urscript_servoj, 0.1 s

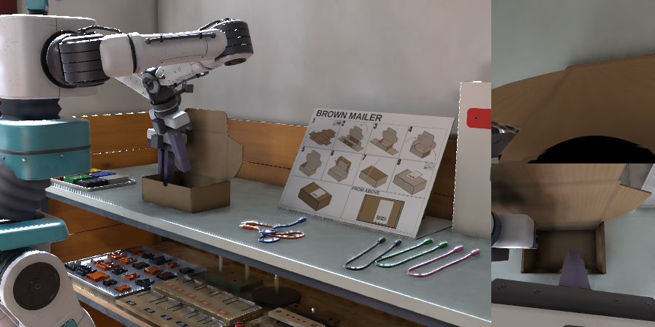R joints 98 21 -107 115 -113 72 -73, 453 -29 113, 39 7 -92, -11 -99 -12, 0. L joints 98 17 -123 85 -81 65 -114, 487 108 29, 0 7 -100, 3 -100 -7, 12. Torso joints 352. Base. Camera -577 -1350 393, 68 72 -16, 72 -69 0
servoj([1.7164, 0.3722, -1.8719, 2.0030, -1.9736, 1.2583, -1.2773]) # right
rq_move(255) # right
servoj([1.7143, 0.2978, -2.1382, 1.4902, -1.4064, 1.1310, -1.9980]) # left
rq_move(232) # left
set_torso([0.352])
set_base([0.000, 0.000, 0.0000])

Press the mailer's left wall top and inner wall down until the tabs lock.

servoj([1.7035, 0.3481, -1.8801, 2.0571, -2.0796, 1.2752, -1.1455]) # right
rq_move(247) # right
servoj([1.7144, 0.2863, -2.1407, 1.4829, -1.4066, 1.1399, -1.9937]) # left
rq_move(239) # left
set_base([0.000, 0.000, 0.0001])
